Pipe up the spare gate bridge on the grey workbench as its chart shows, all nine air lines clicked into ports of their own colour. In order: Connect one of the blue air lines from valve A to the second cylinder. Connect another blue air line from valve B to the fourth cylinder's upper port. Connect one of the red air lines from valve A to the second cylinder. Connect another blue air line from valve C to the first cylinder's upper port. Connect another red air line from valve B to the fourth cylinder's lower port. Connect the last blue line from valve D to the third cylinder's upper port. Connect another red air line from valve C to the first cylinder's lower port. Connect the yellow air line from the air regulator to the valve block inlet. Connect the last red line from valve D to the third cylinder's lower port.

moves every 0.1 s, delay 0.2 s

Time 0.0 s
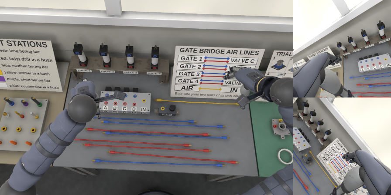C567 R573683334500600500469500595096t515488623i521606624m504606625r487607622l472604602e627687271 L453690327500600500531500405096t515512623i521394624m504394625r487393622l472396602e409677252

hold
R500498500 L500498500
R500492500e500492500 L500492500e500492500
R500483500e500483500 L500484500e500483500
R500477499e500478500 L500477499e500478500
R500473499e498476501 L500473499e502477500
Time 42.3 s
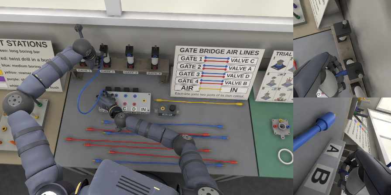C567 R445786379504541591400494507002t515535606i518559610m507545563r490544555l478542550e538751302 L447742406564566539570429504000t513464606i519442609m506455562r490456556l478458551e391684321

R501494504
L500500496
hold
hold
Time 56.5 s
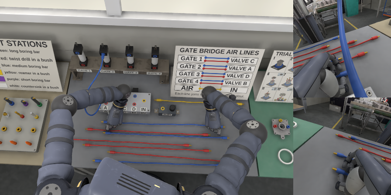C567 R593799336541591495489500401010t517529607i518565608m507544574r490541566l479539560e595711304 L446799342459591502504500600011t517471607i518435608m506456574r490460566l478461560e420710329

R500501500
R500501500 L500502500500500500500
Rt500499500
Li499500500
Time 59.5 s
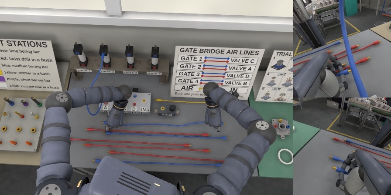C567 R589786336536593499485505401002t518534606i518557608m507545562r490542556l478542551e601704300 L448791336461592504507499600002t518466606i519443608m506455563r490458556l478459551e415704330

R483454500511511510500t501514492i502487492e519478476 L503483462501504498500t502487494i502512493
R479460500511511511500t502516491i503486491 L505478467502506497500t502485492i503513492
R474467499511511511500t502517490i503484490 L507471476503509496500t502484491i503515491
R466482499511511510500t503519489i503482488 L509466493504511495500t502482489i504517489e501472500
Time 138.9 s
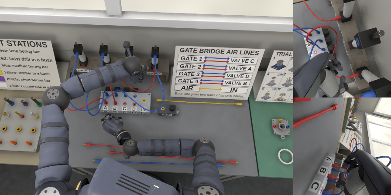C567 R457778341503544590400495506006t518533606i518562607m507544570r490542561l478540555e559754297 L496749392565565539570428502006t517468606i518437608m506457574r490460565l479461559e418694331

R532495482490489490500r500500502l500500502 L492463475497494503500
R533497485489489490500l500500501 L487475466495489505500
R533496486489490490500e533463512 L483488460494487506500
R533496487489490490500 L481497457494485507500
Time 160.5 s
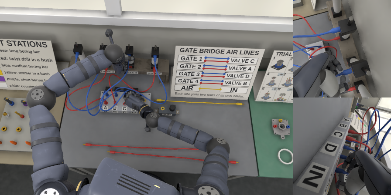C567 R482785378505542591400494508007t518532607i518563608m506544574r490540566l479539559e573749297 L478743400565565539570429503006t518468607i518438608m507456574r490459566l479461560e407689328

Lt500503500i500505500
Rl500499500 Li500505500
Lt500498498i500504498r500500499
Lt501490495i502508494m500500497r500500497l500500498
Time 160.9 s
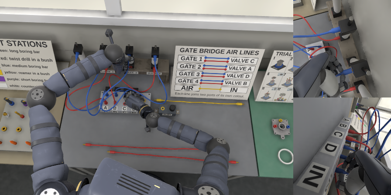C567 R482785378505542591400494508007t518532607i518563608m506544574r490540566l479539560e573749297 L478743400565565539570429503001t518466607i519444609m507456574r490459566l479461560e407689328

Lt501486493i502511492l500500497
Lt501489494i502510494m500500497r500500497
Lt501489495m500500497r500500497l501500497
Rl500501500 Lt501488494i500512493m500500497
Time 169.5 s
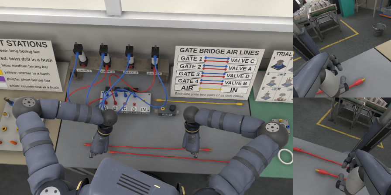C567 R559784306532595502482509402007t518532607i518563608m506544574r490540566l479539560e604696298 L433783305461592506510498600007t518469607i518437608m506457574r490460566l479461560e392698322

R509509500495494495500 L501503519
R504504500497497497500 L501499511
R501501500
hold
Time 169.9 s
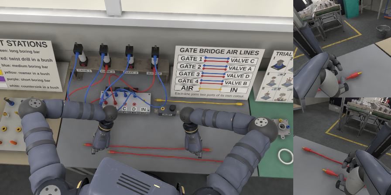C567 R564788306540591497493500400007t518532607i518563608m506544574r490540566l479539560e599700303 L433789311459591502504500600007t518469607i518437608m506457574r490460566l479461560e394703323

hold
R507505499t500497500i500502500 L494504500t500502500i500498500
R514509498 L487509500
R517512498 L483512500500501500500t500502500
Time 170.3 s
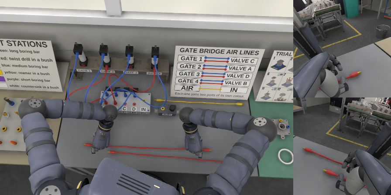C567 R564789306541591497493500400007t518532607i518563608m506544574r490540566l479539560e598700304 L433789311459591502505500600007t518469607i518437608m506457574r490460566l479461560e394703323

R517513498e510511488 L483512500
R511515499e507512491 L489514500
R504516500 L497516500
R500513500 L500514500
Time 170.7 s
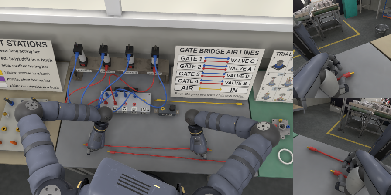C567 R572794305541591497493500400010t518529607i518565608m506544574r490540566l479539560e602703300 L426794311459591502505500600010t518471607i518435608m506457574r490460566l479461560e391704321

R500510500 L500510500
R499507500501499501500 L500506500
R499504500 L500504499
hold
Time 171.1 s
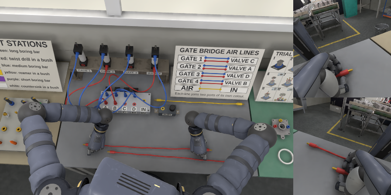C567 R572800305541591497493500400010t518529607i518565608m506544574r490540566l479539560e601707300 L426800311459591502506500600010t518471607i518435608m506457574r490460566l479461560e392708321

Rt499500500
Ri499501500
Li499499500
Rt499504500i500496500 Lt499496500i500504500
Rt499505500 Lt499495500
hold
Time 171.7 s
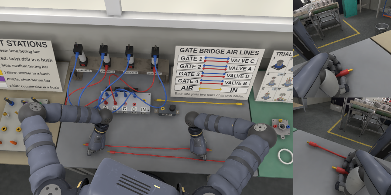C567 R572800305540592498494501400010t518529606i518565607m506544574r490540566l479539560e601707300 L426800311459591503506500600010t518471606i518435607m506457574r490460566l479461560e392708321

Ri500496500 Li500504500
Ri500496501 Li500504501
Rt500499500i500500501 Lt499501501i500502501
Rt500505497i501495497m500500499r500500498l500500499 Lt500496497i501505497m500500499r500500499l500500499
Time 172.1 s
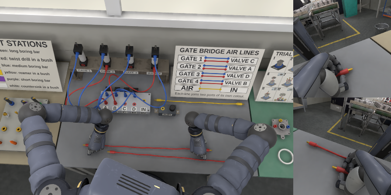C567 R572800305540592498494501400004t518533606i518561607m506544574r490540566l479539560e601707300 L426800311460591503506500600004t518466606i518439607m506457574r490460566l479461560e392708321

Rt501513493i502488493m500500497r500500497l500500497 Lt501487493i502512493m501500497r500500497l500500497
Rt502518489i503484489r500500497 L499501501t502482489i503517489l501500497
R500495500t502517491i503485491m500500497r500500497l501500497 L500495501i503515491m500500497r500500497
R499489500t502518490i503483490m500500497r500500497 L501489500t502482490i503517490m500500497r500500497l501499497
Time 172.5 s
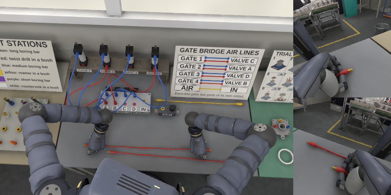C567 R572800305540592498494501400001t518534605i518558606m506544573r490540565l479539558e601707300 L426800311460591503506500600001t518465605i518442606m506457573r490460565l479461559e392708321

R498483500t502514493i502486493m500500497r500500497l501501498 L502483499t502486493i502514493m500500497
R497481500t501510496i501490496m500500497r500500497l500501498 L503482499t501490496i501510496m500500497r500500497l500500498
R498488500t501507497i500493497m500500497l500500498 L502488500t501493497i500508497m500500497r500500497l500500498
R499496500m500500497r500501497l500500498 Li501508496m500500497l500500498
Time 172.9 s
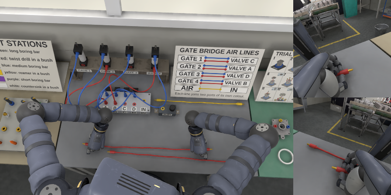C567 R571796305540592498494501400001t518535605i519558607m506544569r490540561l479539555e602705299 L426796311459591503506500600000t518464605i519442607m507457569r490460561l479460555e391706321

Rt501508496i501492496m500500497l500501498 Lm500500497r500499498l500499498
R500500500
Rm500501498r500501498l500501499
Lm500499499r499499499l500499499
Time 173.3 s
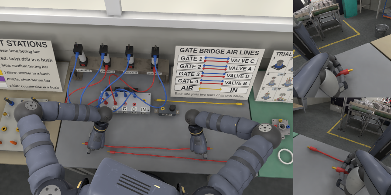C567 R571793305540592498494501400001t518535606i518558607m506544565r490541558l479540553e603704299 L426793311459591503506500600001t518465606i518442608m507457565r491460558l479460552e390704321

R499498500500501500500 L501497498
R496485501503504503500r499502499l500501499 L503487491501503498500
R492470502507507506500 L506475484503507497500m500499499r500498499e494481499
R490461502509509508500 L505464486504510496500
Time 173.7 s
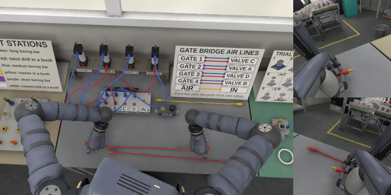C567 R571793305540592498493501400002t518535606i518558607m506545563r490541556l478541552e603704299 L427793311459591502506500600001t518465606i518442608m507456563r490459557l478459551e390704321

R489457502510510509500 L501457493505512494500
R489455503511511510500t502509495i502491495 L496457506505513493500t502490494i502510494
R488455504511511510500t502511494i502490494e516481471 L491460518505514494500t502488493i502512493
R486459504510511509500t502513493i503488493e513484476 L489461524505514494500t502486492i503513492
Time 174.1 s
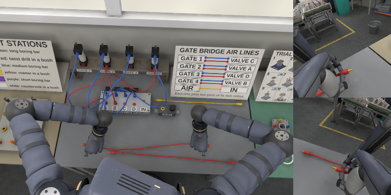C567 R566777307530595505480512403002t518535606i518558607m506545563r490543556l478542551e611696290 L429778307467593513520493598002t518465606i518442607m506455563r490457556l478458551e386694319

R483466504510511509500t502515492i503486492e509490480 L488461525506514494500t502484491i503515491
R477478506510511510500t502517490i501484490e505494488 L488462525506513494500t502485492i503514492
R471490507510510510500t503519489i499483489e501498496 L488462525505513495500t502484491i503514491
R465500509510510510500 L488462526505514495500t502485492e482482478
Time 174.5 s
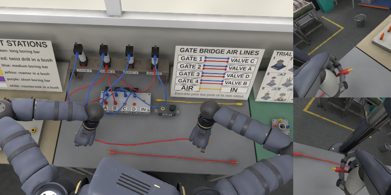C567 R559759309517597517462523410001t518535606i523557607m506545563r490543556l478542551e617689278 L425760316481594527538482590001t518465605i518442607m506455563r490457556l478458551e377682311

R461508510511511510500 L488463526506514494500t502484491
R460511511511511510500 L489462526506513494500t502485492
R460511510511510510500 L489464526506513494500t502488494i502511494
R460510510511510510500 L488467530506514494500t502486493i502513493
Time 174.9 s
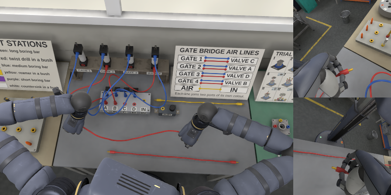C567 R544758313507595530444529422001t517535606i520557607m506545563r490543556l478542551e616688280 L420744328497593537554470579001t518465605i519442607m506455563r490457556l478458551e368675301

R460511510511510510500 L486474534506514494500t502484491i502514491
R460512510511511511500 L485485538506514494500t502486492i501513492
R460512510511511511500 L485494542506514494500t503484491i500515491e494503492
R460511510511510510500 L485500544506514494500t504482489i501516489
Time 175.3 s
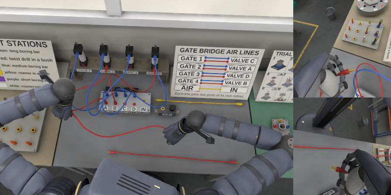C567 R527762318500590545429531437001t517535606i520557607m506545563r490543556l478542551e613692287 L415729341514589544565458563001t518465606i521443607m506455563r490457556l478458551e363674292

R460511509512510510500 L485502545506514494500i502517489
R459511509512510510500 L485504545506514494500t504481488
R459512509511510510500 L485504545506514493500
R459512510511511511500 L485504545507513493500
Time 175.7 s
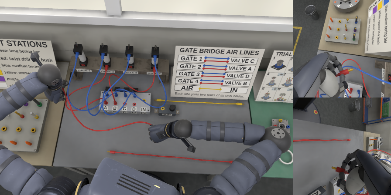C567 R509767323496581559415529455001t517535606i520557607m506545563r490543556l478542551e606700296 L409728360532583546572447545001t518465606i519443607m506455563r490457556l478458551e361676291

R459511511512511511500 L486505545507513494500
R460511510512511510500t505519489i503483489 L486509544506514494500e507504512
R460511510512511510500 L487515540506513494500
R460511510512511510500 L491528529505511495500
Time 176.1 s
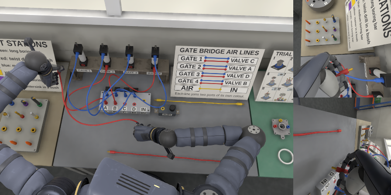C567 R491771328495570571406520473001t517535606i520557607m506545563r490543556l478542551e594720302 L403729380549575545574437524001t519464605i519442607m506455563r490457556l478458551e362679293

R461511513512511510500 L496541517504508496500
R468510523511510509500e467533494 L504546508503506497500
R477508535510509508500e474521497 L511546503502504498500
R489505544508507506500e484510500 L520544502
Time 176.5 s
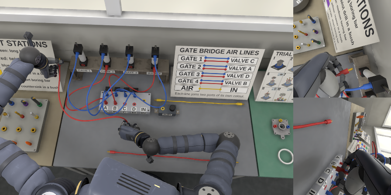C567 R474775333498557582401509492001t520535606i518557607m506545563r490543556l478542551e578741300 L399740393562568540571430507001t519464605i519442607m506455563r490457556l478458551e364684298

R499503548506505505500e492502503 L527541503501500499500
R504502548505504504500e495498504 L529537504
R504503545504504504500t501520488i504481488e494499504 L527532506t502484491i503515491
R502506536504503503500 L520523511t503482489i504517489
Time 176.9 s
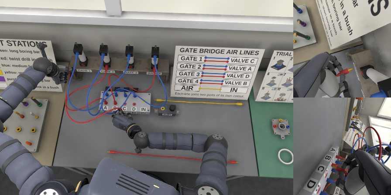C567 R468777351502547588400499503001t520535606i518557607m506545563r490543556l478542551e570746300 L407759394565565539570428503001t519464605i519442607m506455563r490457556l478458551e367691302

R502509525503502502500 L513515514t502483490i503515490
R501506513t502518489i504482489m500500499 L506506509t502488494i503511494m500500499r500499499l500499499
Rt501514492i503486492 L502501503t501492496i501507496
Rt500510495i502490495m500501498r500501499l500500499 Li499508496
